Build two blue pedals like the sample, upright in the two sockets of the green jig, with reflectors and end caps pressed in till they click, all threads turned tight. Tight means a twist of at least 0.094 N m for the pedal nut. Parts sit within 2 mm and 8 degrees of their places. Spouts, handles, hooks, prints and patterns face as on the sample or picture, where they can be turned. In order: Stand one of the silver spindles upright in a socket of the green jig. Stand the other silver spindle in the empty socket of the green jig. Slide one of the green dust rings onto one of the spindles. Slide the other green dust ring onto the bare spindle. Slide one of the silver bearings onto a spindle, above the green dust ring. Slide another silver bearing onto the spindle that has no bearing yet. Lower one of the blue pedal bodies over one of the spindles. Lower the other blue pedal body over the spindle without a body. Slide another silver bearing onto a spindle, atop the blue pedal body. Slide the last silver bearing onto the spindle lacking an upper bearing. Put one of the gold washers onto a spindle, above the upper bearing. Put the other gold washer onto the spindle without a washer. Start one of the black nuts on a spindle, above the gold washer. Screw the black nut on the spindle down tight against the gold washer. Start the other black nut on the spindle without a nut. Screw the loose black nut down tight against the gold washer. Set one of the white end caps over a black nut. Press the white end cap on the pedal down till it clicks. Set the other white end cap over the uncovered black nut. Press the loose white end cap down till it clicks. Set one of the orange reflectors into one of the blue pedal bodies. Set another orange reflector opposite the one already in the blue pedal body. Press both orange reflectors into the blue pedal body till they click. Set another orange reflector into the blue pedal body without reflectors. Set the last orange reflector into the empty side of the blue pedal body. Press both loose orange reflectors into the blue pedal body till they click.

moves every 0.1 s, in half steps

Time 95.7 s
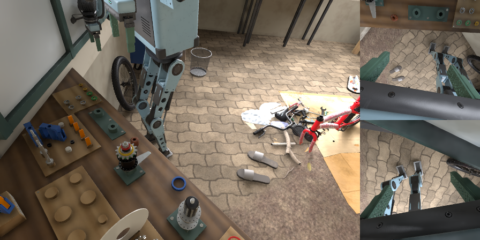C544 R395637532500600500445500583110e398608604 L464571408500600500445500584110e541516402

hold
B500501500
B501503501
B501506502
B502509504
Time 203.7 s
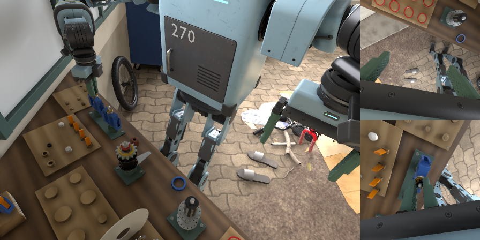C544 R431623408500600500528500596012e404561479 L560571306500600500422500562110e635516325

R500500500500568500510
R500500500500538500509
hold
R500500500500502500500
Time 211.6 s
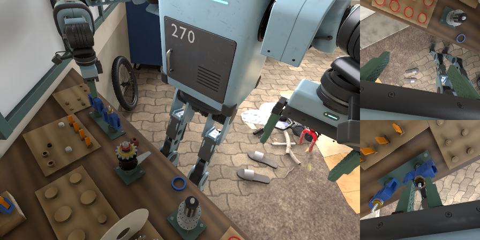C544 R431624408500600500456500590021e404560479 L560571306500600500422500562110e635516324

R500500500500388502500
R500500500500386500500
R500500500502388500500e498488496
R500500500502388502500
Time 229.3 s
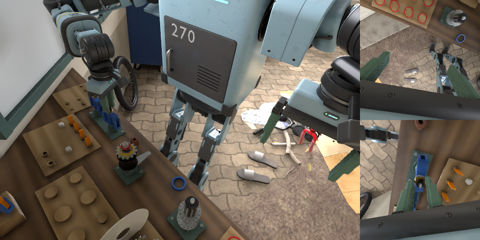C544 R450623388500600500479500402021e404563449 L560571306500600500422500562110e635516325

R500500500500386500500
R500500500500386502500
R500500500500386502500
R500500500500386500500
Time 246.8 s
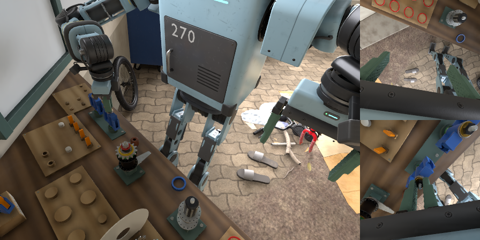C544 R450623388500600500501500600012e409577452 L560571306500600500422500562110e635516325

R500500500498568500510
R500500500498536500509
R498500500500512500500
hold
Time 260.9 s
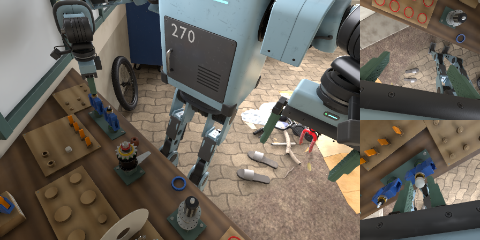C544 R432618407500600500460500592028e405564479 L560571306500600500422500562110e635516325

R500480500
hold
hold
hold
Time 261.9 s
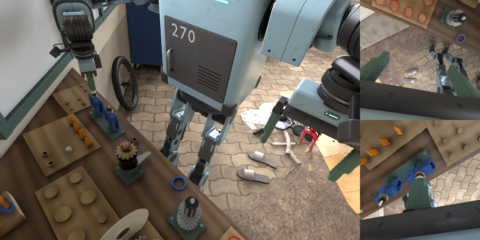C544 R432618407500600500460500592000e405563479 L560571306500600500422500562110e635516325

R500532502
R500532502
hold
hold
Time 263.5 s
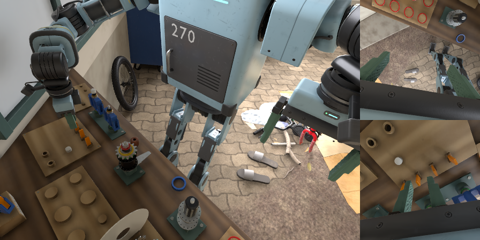C544 R422632372500600501460499592028e408573449 L560571306500600500422500562110e635516325

R481562419
R486554440498500500500
R489542462
R495524484
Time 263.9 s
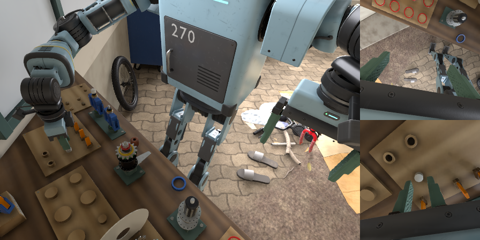C544 R419642361500600500460500592028e413578437 L560571306500600500422500562110e635516325

R498508496
hold
hold
hold
R500512500
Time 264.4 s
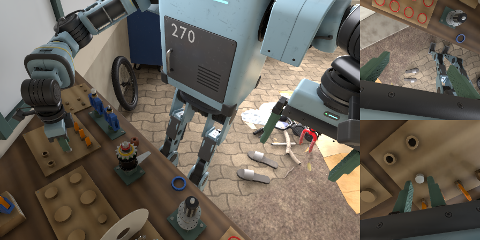C544 R418643360500600500460500592028e414578437 L560571306500600500422500562110e635516325

R500522500
R502524500
R500518500
R500514500
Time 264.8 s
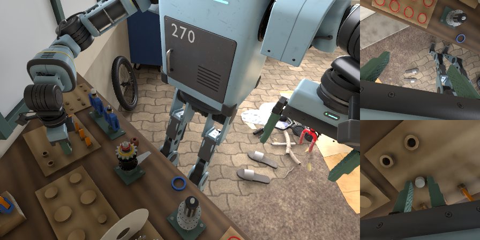C544 R418647360500600500460500592028e415580436 L560571306500600500422500562110e635516325

hold
R500504500
R500502500500500500472
hold
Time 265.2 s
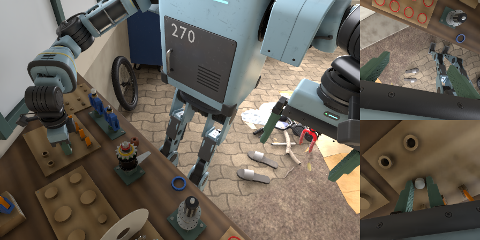C544 R419648360500600500460500592025e415580436 L560571306500600500422500562110e635516325

hold
hold
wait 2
R504472504e488484504
R512444510e482474511
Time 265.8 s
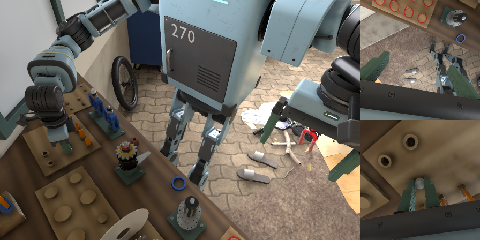C544 R419646361500600500460500592017e414579437 L560571306500600500422500562110e635516324

R525424525e477472523
R541422537e479476529
R553426548e479480531
R558428554
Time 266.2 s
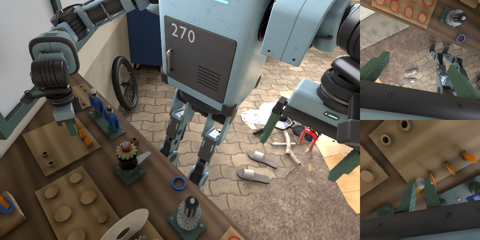C544 R427630368500600499460500592017e410574443 L560571306500600500422500562110e635516325

R564436558
R566440560
R568446562
R566452560
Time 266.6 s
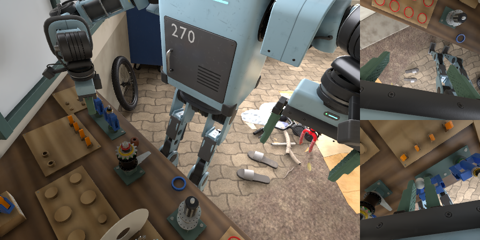C544 R441617380500600499460500592017e407572448 L560571306500600500422500562110e635516325

R554464550e496490506
R539480535e494484502
R521492519e496486500
R508498506500500500500
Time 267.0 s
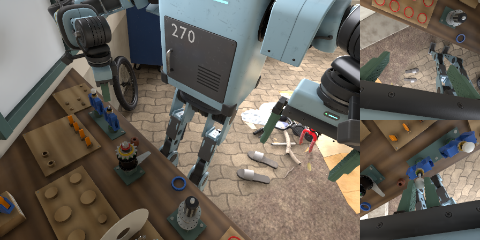C544 R450611388500600500460500592017e406569450 L560571306500600500422500562110e635516325

hold
hold
hold
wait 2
R500522498
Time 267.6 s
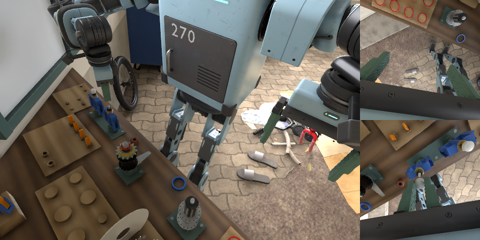C544 R450612388500600500460500592017e406569450 L560571306500600500422500562110e635516325

R500542498
R500544498
R500532498
R500518500
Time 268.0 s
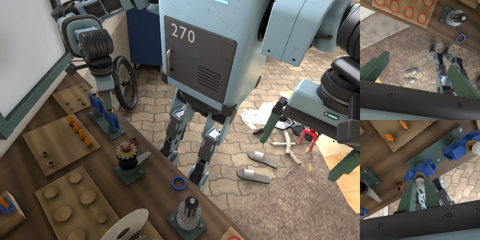C544 R450620387500600500460500592017e407573451 L560571306500600500422500562110e635516325

hold
R500502500
hold
R500502500500500500511
hold
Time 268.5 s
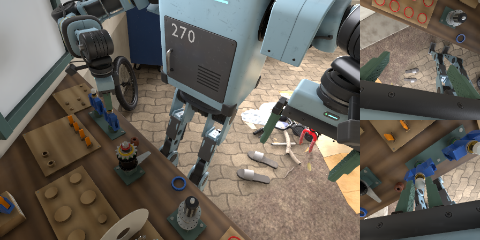C544 R450620387500600500460500592022e407573451 L560571306500600500422500562110e635516325

hold
hold
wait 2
R500486500
R500476500500500500472
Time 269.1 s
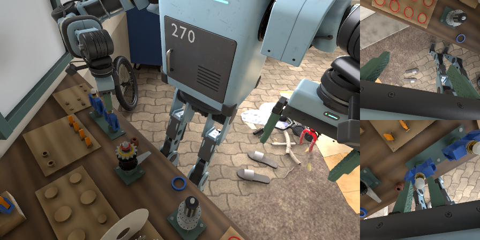C544 R450619387500600500460500592028e407572451 L560571306500600500422500562110e635516325

R502480500
hold
R500500500
hold
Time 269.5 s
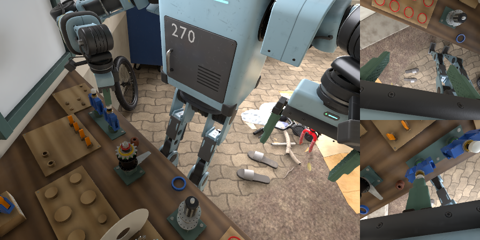C544 R450617387500600500460500592000e407572450 L560571306500600500422500562110e635516325

hold
hold
R500510500
R500520500
R500524500
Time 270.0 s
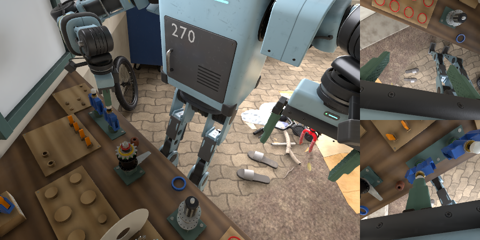C544 R450618387500600499460501592000e407572451 L560571306500600500422500562110e635516325

R500532502
R500532502
hold
hold
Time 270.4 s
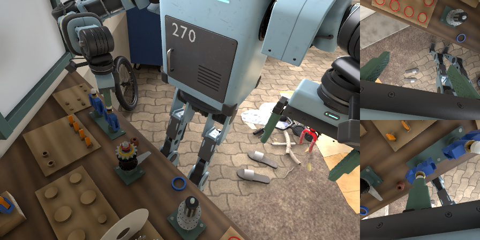C544 R451618387499600499460501592000e407572451 L560571307500600500422500562110e635515325

hold
R498510502
R496492498502498498500
R487486482500492500500
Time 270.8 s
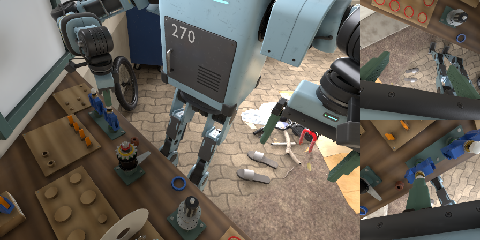C544 R450618388500600500460500592000e407572450 L560572306500600500422500562110e635516324

R475490463500484500513
R464518447500478500500
R454546433500472500500
R450564428500470500500
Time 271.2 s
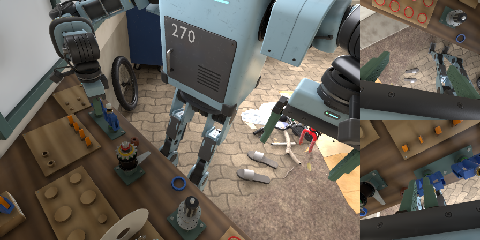C544 R444619379500600500449500586013e408572445 L560571306500600500422500562110e635516325

R454568435500472500500e513508466
R465560453500476500500
R479546471498482502500
R490528488
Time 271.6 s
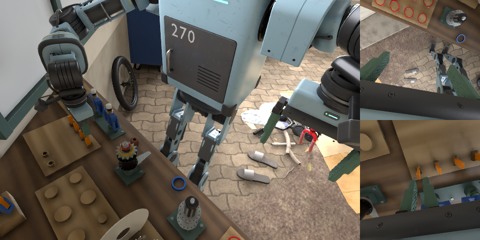C544 R435633367500600500432500573013e411574439 L560571306500600500422500562110e635516325

hold
R500500500500500500500
hold
hold
R500514500
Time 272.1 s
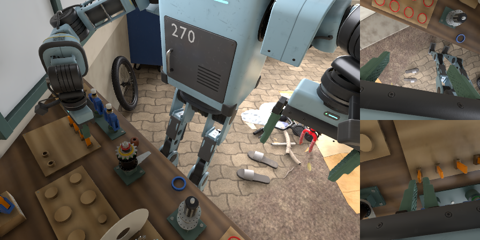C544 R434635366500600500431500573013e411574439 L560571306500600500422500562110e635516325

R502524500
R502522500500498500500
R502512500
hold
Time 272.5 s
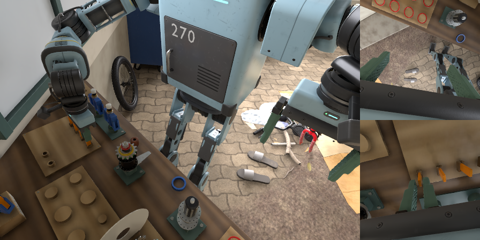C544 R435638366500600500431500572013e412576439 L560571306500600500422500562110e635516325

hold
R500500500500500500487
hold
hold
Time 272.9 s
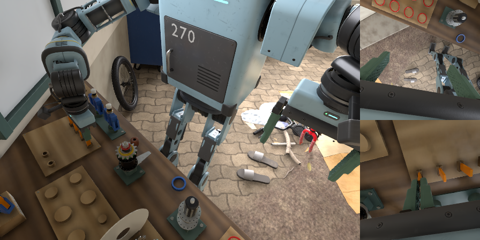C544 R435638366500600500431500572004e412576439 L560571306500600500422500562110e635516325

hold
hold
hold
R502476500
R506450504500502500500
